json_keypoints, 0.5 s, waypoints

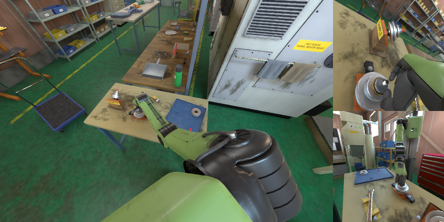R 671 -143 923, 2 -10 -99, 98 18 0, 12, tips 17 28 106, 18 66 108, 6 44 74, -10 41 66. Base. Head -32 54. Camera 112 -40 1614, 50 -31 -80, -53 -85 0
{"arm": {"points": [668.4, -130.8, 1042.0, 655.0, -146.1, 922.6, 686.7, -140.3, 922.7], "thumb": [17.2, 27.8, 106.1], "index": [17.5, 66.2, 107.7], "middle": [5.8, 43.9, 73.9], "ring": [-10.1, 40.6, 65.5]}, "base": [0.0, 0.0, 0.000], "head": [-0.559, 0.935]}

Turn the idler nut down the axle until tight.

{"arm": {"points": [652.8, -105.3, 1042.3, 640.4, -121.7, 923.0, 671.1, -114.0, 923.0], "thumb": [17.8, 27.8, 106.7], "index": [17.5, 66.2, 108.1], "middle": [5.7, 43.9, 74.1], "ring": [-10.1, 40.8, 65.5]}, "base": [-0.1, 0.0, 0.000]}
